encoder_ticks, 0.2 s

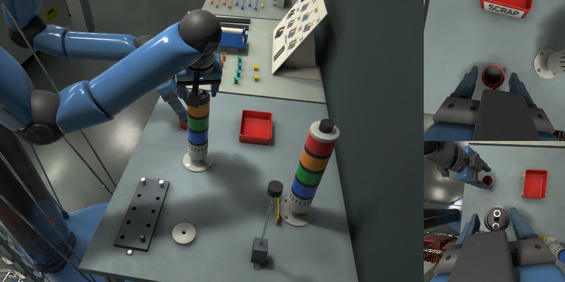R joints -24 17 101 30 -109 -65, 462 69 1068, -9 48 -87, 98 20 1, 68. L joints 4 -21 110 4 -60 -8, 407 227 886, 48 -2 -88, -4 -100 0, 68. Torso joints 815. Base. Camera 544 -560 1503, -5 72 -69, 100 9 2
1776,2244,3201,2390,810,1304,68,2097,1807,3295,2091,1367,1959,68,815,0,0,2048

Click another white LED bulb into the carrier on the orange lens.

1791,2243,3242,2391,776,1331,68,2095,1807,3295,2090,1367,1960,68,815,0,0,2048
